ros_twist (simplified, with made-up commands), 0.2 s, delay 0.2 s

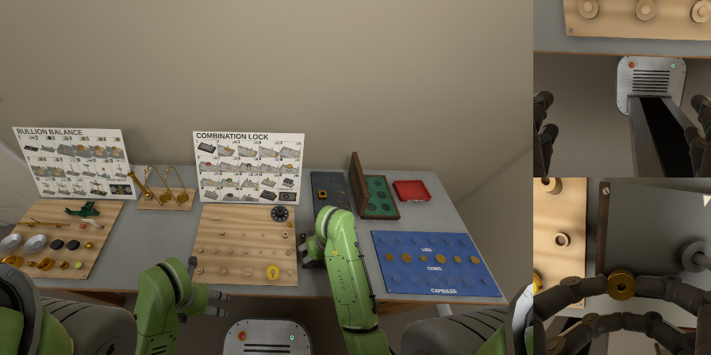R 338 -155 72, 0 0 -100, 13 -99 0, 19, tips 19 -18 131, 18 18 131, -18 5 130, -18 -6 130. L 188 187 121, 0 0 -100, 0 -100 0, 126, tips 18 74 147, 18 -74 147, -18 -74 147, -18 74 147. Base. Camera 105 2 803, 61 1 -79, 2 -100 0

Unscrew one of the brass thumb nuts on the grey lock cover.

right_twist: {linear: {x: 0.001, y: 0.004, z: 0.003}, angular: {x: 0.00, y: 0.00, z: -0.37}}
right_gripper: {position: 0.024}
right_thumb: {thumb_x: 0.000, thumb_y: -0.011, thumb_z: 0.001}
right_index: {index_x: 0.000, index_y: 0.006, index_z: 0.002}
right_middle: {middle_x: 0.000, middle_y: 0.006, middle_z: 0.001}
right_ring: {ring_x: 0.000, ring_y: -0.006, ring_z: 0.000}
left_twist: {linear: {x: 0.000, y: 0.000, z: 0.000}, angular: {x: 0.00, y: 0.00, z: 0.00}}
left_gripper: {position: 0.126}
left_thumb: {thumb_x: 0.000, thumb_y: 0.000, thumb_z: 0.000}
left_index: {index_x: 0.000, index_y: 0.000, index_z: 0.000}
left_middle: {middle_x: 0.000, middle_y: 0.000, middle_z: 0.000}
left_ring: {ring_x: 0.000, ring_y: 0.000, ring_z: 0.000}
cmd_vel: {linear: {x: 0.000, y: 0.000}, angular: {z: 0.00}}
